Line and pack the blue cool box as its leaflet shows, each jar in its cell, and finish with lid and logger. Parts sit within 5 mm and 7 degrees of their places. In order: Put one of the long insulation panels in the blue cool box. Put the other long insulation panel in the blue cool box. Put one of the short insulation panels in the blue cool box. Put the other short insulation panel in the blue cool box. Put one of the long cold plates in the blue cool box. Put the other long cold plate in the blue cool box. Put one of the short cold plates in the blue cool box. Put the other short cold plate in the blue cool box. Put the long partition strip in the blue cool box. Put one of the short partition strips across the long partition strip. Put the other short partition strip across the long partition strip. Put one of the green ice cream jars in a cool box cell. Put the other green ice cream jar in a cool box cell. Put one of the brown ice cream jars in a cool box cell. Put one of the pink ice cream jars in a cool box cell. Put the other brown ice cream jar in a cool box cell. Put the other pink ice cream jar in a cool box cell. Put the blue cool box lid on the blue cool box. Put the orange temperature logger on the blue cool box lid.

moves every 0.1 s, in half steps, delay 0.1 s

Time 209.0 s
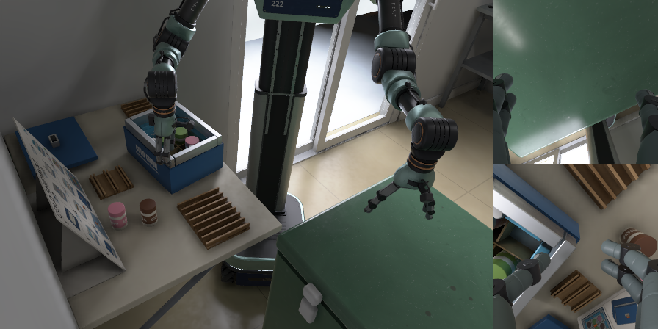C541 R453698480501600500495500400055t500464645i512535646m488536647e448649560 L606681420500600500400500501126t500575645i512426647m488426647e606625500

R479500444500434500500
R476502440499434502500
R476504442499434502500
R480506447500434500500
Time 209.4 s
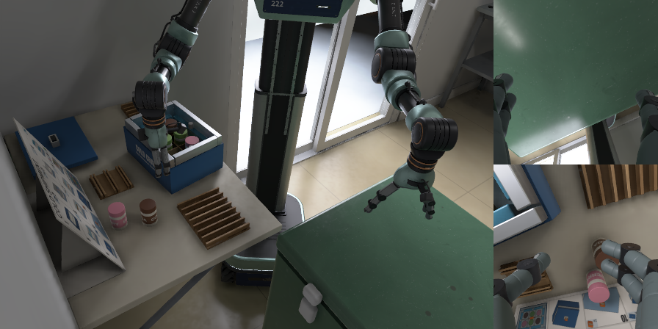C541 R448698468501600500543500410055t500464645i512535646m488536647e451648547 L606681420500600500400500501126t500575645i512426647m488426647e607625500

R481510453500432500500
R483514459498434501500
R486520464498438501500
R488526470499444502500
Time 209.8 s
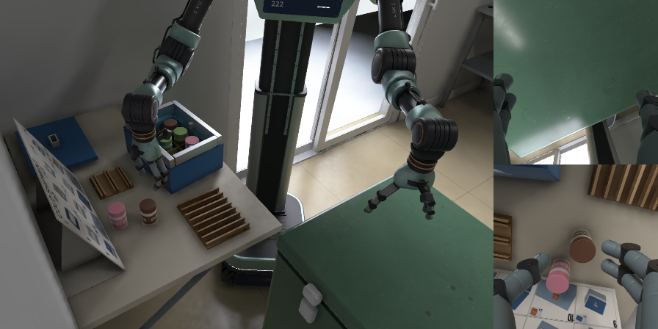C541 R444701457501600501580500440055t500464645i512535646m488536647e455645536 L606681420500600500400500501126t500575645i512426647m488426647e606625500

R492534477499464502500
R496538486
R499526496
hold
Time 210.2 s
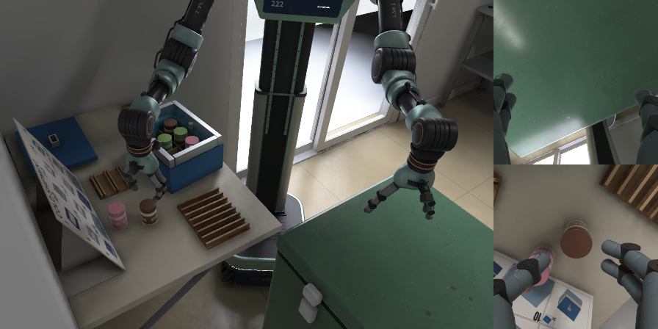C541 R442709451500600500593500463055t500464645i512535646m488536647e458644529 L606681420500600500400500501126t500575645i512426647m488426647e607625500

hold
R501496504500500500500
hold
R501500502
